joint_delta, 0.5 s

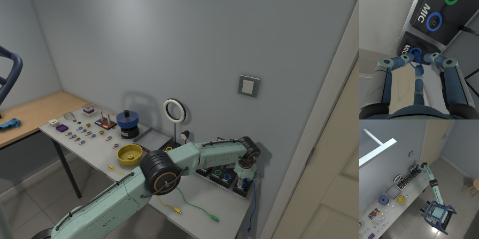R joints 29 49 45 16 61 -34, 646 -319 81, 32 0 -95, 95 0 32, 24, tips 0 -22 147, 17 10 146, -17 9 146. Torso joints 177. Base. Camera -35 -437 818, 68 48 -54, 57 -82 -1

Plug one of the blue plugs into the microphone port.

R500497496499507502505t500501500i501501501m495504501 B500500500
